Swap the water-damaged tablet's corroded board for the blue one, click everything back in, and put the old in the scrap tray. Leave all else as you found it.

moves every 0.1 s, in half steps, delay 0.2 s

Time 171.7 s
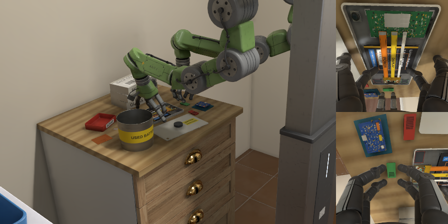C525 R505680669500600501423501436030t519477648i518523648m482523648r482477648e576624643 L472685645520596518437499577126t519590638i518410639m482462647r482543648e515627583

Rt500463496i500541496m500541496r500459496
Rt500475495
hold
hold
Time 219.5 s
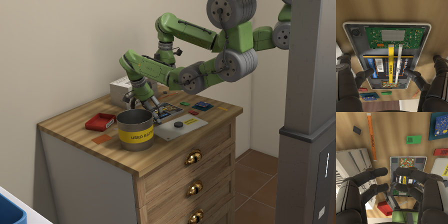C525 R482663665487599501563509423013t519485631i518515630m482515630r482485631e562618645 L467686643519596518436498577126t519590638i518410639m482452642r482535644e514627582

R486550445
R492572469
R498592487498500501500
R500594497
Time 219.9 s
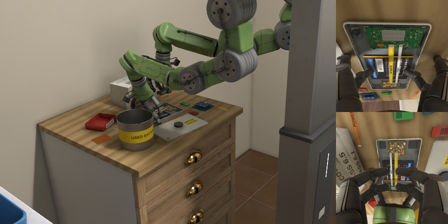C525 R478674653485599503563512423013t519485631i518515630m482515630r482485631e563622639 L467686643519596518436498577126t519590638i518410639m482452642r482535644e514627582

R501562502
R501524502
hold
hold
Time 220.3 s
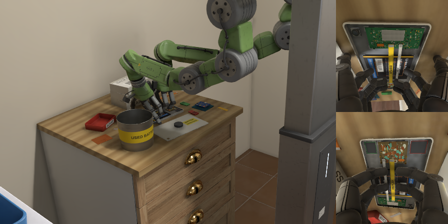C525 R478685652485599502563512423013t519485631i518515630m482515630r482485631e564626639 L467686643519596518436498577126t519590638i518410639m482452642r482535644e514627582

R500506500501500502500
R500512500
R500514500
R500510500
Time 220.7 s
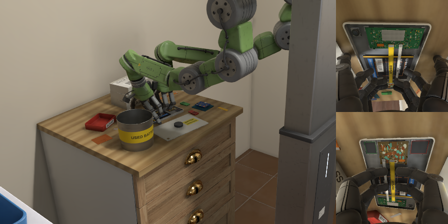C525 R479686652484599503563512423013t519485631i518515630m482515630r482485631e564627639 L467686643519596518436498577126t519590638i518410639m482452642r482535644e514627582

R500510500
R500510500
R500506500
hold
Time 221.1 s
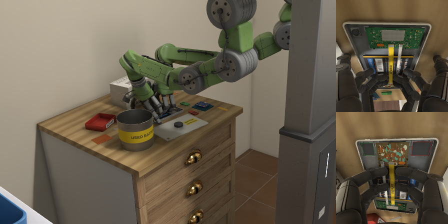C525 R478688653484599503563513423013t519486630i518515630m482515630r482485631e564627639 L467686643519596518436498577126t519590638i518410639m482452642r482535644e514627582

Rt500499501
hold
Rt500502501i500498500m500498500r500503500
Rt500504501i500496500m500495500r500505500
Ri500495500r500505500
Rt500504501m500495501r500505500
Rt500503501i500495500m500495500r500505500
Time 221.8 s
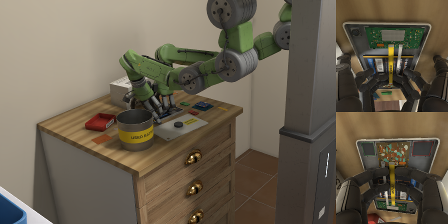C525 R478688653484599503563513423007t519489630i518512630m482511630r482489631e564627639 L467686643519596518436498577126t519590638i518410639m482452642r482535644e514627582

Rt500503500i500501500m500495500r500505500
Rt500499499i500499499m500499499r500501499
Rt500501498i500496497m500497497r500503497
Ri500495498
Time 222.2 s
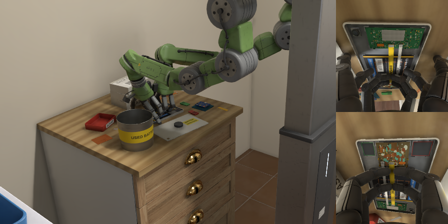C525 R478688653484599503563513423005t519490630i518511630m482507631r482493631e564627639 L467686643519596518436498577126t519590638i518410639m482452642r482535644e514627582

Rt500502499m500497498r500503498
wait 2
R500502500496502495500t500503499i500495499m500496499r500504499
R500500500490502490500
R500500500488500487500i500495498
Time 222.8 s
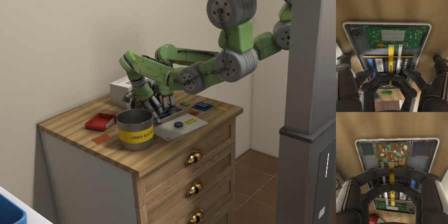C525 R478688652485599502563511423004t519490630i518510630m482506629r482494629e564627639 L467686643519596518436498577126t519590638i518410639m482452642r482535644e514627582

R500498500489500488500
R500496500492500493500t500504499i500495498m500496498r500504498
R500492500
R500490500
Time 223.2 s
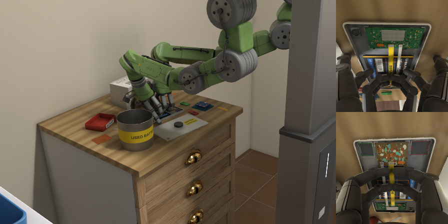C525 R479688652493600495563501422003t519490630i518509630m482506630r482494630e559623641 L467686643519596518436498577126t519590638i518410639m482452642r482535644e514627582

R500486500500500500500
R500482500
R500482500
R500488500
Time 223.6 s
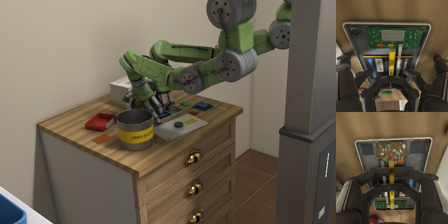C525 R479686652493600495563501422002t519491631i518509631m482506630r482494630e559622641 L467686643519596518436498577126t519590638i518410639m482452642r482535644e514627582

hold
hold
hold
R534500519500506500500
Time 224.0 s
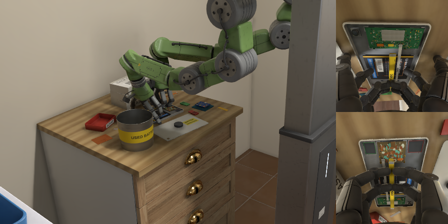C525 R479684652493600495563500422002t519491631i518509631m482506630r482494630e559622641 L467686643519596518436498577126t519590638i518410639m482452642r482535644e514627582

R568502541500512497500i500494497r500505498
R579506555500514497500t500503498e563532510 Le504506499
R567504562500514497500
R547504572500514497500
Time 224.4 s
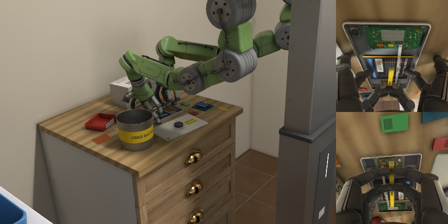C525 R491684661493600496557500418002t519491631i518509631m482506630r482494630e568626643 L467686643519596518436498577126t519590638i518410639m482452642r482535644e514627582

R525504579502514499500m500495498
R503504588502514499500
R490504590502514499500
R489510568502510499500
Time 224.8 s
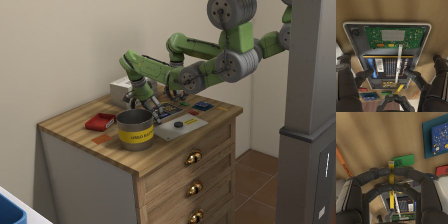C525 R495685678494600496548500412002t519491631i518509631m482506630r482494630e570627648 L467686643519596518436498577126t519590638i518410639m482452642r482535644e514627582

R493518540502506499500
R496518515
R500510503
R500506497
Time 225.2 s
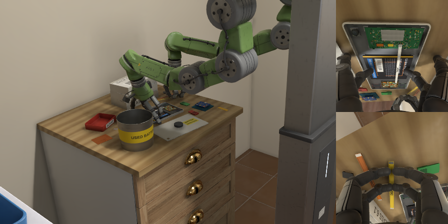C525 R494688686494600497545500411002t519491631i518508631m482506630r482494630e566625653 L467686643519596518436498577126t519590638i518410639m482451642r482534644e514627582

hold
hold
hold
Ri500496497m500497498r500503498
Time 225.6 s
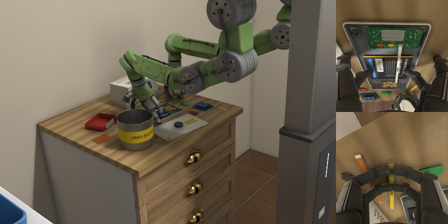C525 R494688686494600497545500411000t519492630i518508630m482506630r482494630e566626653 L467686643519596518436498577126t519590638i518410639m482451642r482535644e514627582

Rt500497500i500502499m500502499r500498499
Rt500493501i500507500m500508500r500493500
Rt500492502i500508501m500509501r500491501
Ri500507501
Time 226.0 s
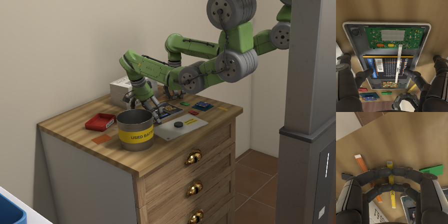C525 R494688686494600497545500411002t519490629i518508629m482508630r482492630e566626653 L467686643519596518436498577126t519590638i518410639m482451642r482535644e514627582

hold
Rr500498500
hold
R500496500
R500490500
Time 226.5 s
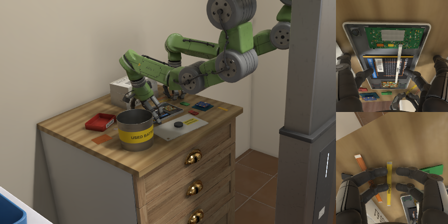C525 R494688686494600497545500411015t519485631i518515631m482515631r482485631e566626653 L467686643519596518436498577126t519590638i518410639m482451642r482535644e514627582

R500474500
R500454500
R500454500
R499476498
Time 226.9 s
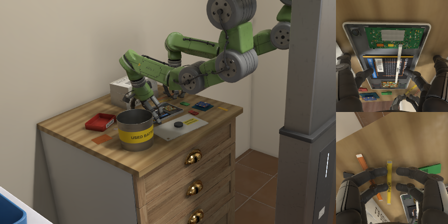C525 R494683686494600497545500411015t519485631i518515631m482515631r482484631e566624653 L467686643519596518436498577126t519590638i518410639m482451642r482535644e514627582

hold
R499500498
hold
R489502478498496501500t500503499i500498499m500497499r500503499
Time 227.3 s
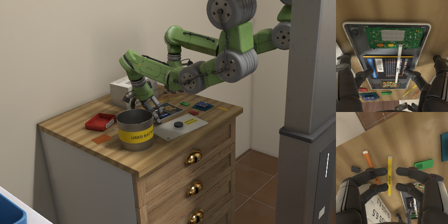C525 R494680686494600497545500411015t519485631i518515631m482515631r482484631e566623653 L467686643519596518436498577126t519590638i518410639m482451642r482535643e514627582

R465508441498488501500t500507496i500490495m500490495r500510495
R447512413497482502500t500503498i500497498m500496498r500504498
R441514402498480504500t500507497i500490495m500490495r500510495
R441514402498480504500t500497503i500504503m500504503r500496503
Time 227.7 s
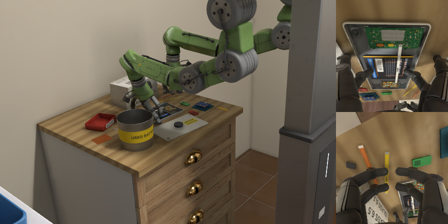C525 R488682676493600495551499414004t519490628i518510628m482509628r482491628e563623650 L467686643519597518436498577126t519590638i518410639m482451642r482535644e514627582

R441514402498480504500t500497502
R454510422498484504500
R478504461
R496500491
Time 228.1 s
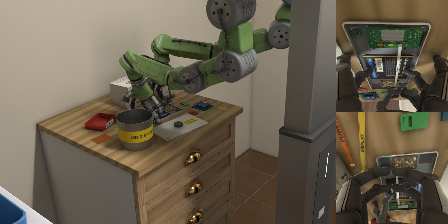C525 R477684658492600494562500421008t519488630i518512630m482511630r482488630e556621644 L467686643519596518436498577126t519590638i518410639m482451642r482535644e514627582

R501500502498500501500
hold
R500504500
R496512498498500501500
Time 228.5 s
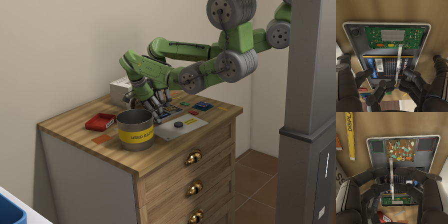C525 R476684655491599493563500422011t519487630i518513630m482513631r482487631e556621643 L467686643519596518436498577126t519590638i518410639m482451642r482535644e514627582

R496516498
R499514498
R500510500
R500506500
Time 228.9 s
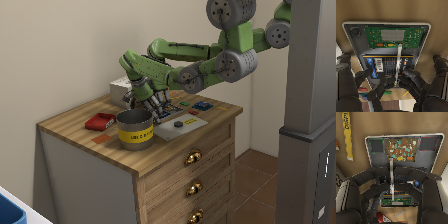C525 R475687655491599492563500422011t519487630i518513630m482513631r482487631e556622644 L467686643519596518436498577126t519590638i518410639m482451642r482535644e514627582

R500504500
hold
hold
Rt500505500i500495500m500495500r500505500
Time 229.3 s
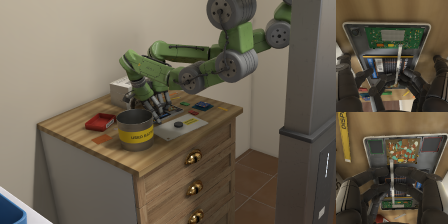C525 R475688655491599492563500422011t519487630i518513630m482513631r482487631e556622644 L467686643519596518436498577126t519590638i518410639m482451642r482535644e514627582

hold
R500502500t500505501m500495500r500505500
Rt500504501i500495501m500495500r500505500
Ri500496501m500496500r500505500
Rt500499500i500498499m500498499r500502499
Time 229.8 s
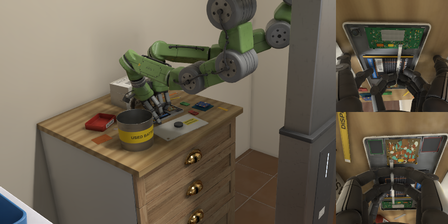C525 R475688655491599492563500422001t519492630i518509631m482507631r482492631e556622644 L467686643519596518436498577126t519590638i518410639m482451642r482535644e514627582

Rt500501498i500496497m500497497r500503497
hold
Rt500503498i500494497m500495497r500505497
Rt500503499
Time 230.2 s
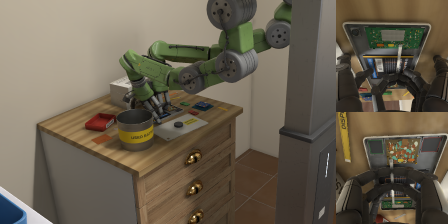C525 R475688655491599492563500422001t519492630i518509631m482506630r482494630e556622644 L467686643519596518436498577126t519590638i518410639m482451642r482535644e514627582

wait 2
R500498500t500505498i500492496m500493497r500507497
R500494500t500506496i500489494m500491495r500509495
R500492500
R500488500t500507496m500491495r500509495
R500484500
R500482500
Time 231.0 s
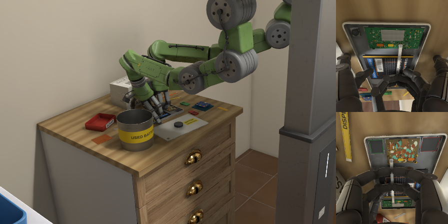C525 R475686655491599492563500422000t519492631i518508631m482506630r482494630e556622644 L467686643519596518436498577126t519590638i518410639m482451642r482535644e514627582

R500488500
hold
R500498500
hold
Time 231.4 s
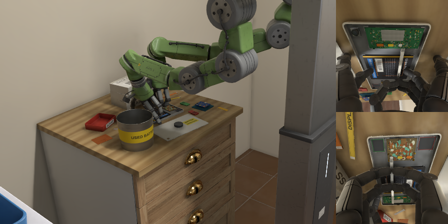C525 R475684655491599492563500422000t519492631i518508631m482506630r482494630e556621644 L467686643519596518436498577126t519590638i518410639m482451642r482535644e514627582

R504500499500502500500t500504497i500494497m500494497r500506497
R525500504499514498500
R548500507499528498500
R560500510499538498500
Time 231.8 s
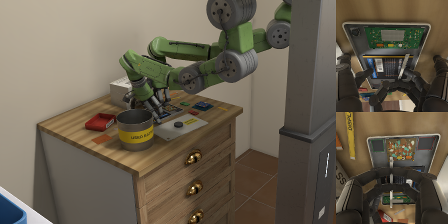C525 R477684655491599492560499420000t519493631i518507631m482506630r482494630e558622643 L467686643519596518436498577126t519590638i518410639m482451642r482534644e514627582

R563502510499540498500
R561502511499538498500
R560502513500538497500
R556500515500538497500
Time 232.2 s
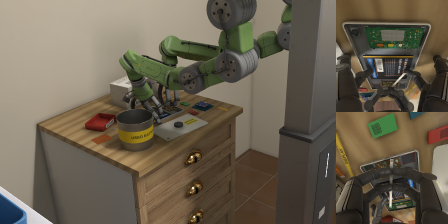C525 R491684658489599495533499406000t519493631i518507631m482506630r482494630e570626642 L467686643519596518436498577126t519590638i518410639m482451642r482535644e514627582

R554500519499538496500
R551500524499538496500
R546502528500538497500
R544502535500540497500
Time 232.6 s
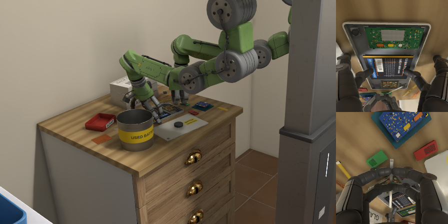C525 R501684662490599497510498400000t519493631i518507631m482506630r482494630e580628641 L467686643519596518436498577126t519590638i518410639m482451642r482535644e514627582

R542500539500540497500
R539500546500538497500
R537500552500538497500
R540502563500538497500
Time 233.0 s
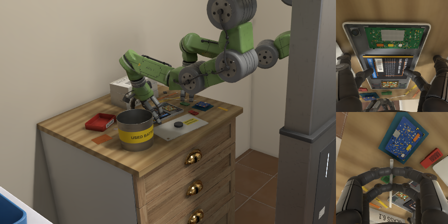C525 R511684671491600500478498402000t519493631i518507631m482506630r482494630e586628641 L467686643519596518436498577126t519590638i518410639m482451642r482535644e514627582

R541502567500538497500
R535504556502538496500
R523506540502536496500
R511514522502526499500
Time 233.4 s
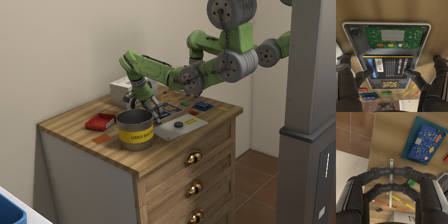C525 R518685684493600502452499412000t519493631i518507631m482506630r482494630e588628643 L467686643519596518436498577126t519590638i518410639m482451642r482535644e514627582

R503524508502514499500
R502522499
R499514498
hold
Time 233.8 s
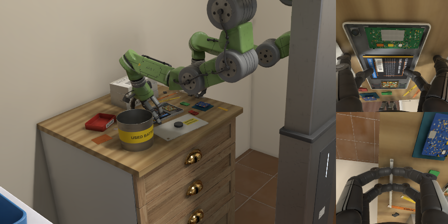C525 R519688686494600503444500417000t519493631i518507631m482506630r482494630e589628644 L467686643519596518436498577126t519590638i518410639m482451642r482534644e514627582

R499502498500500500500
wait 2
Rt500503497
R500500500t500501498i500497498m500498498r500503498
Rt500497499i500503499m500503500r500497500
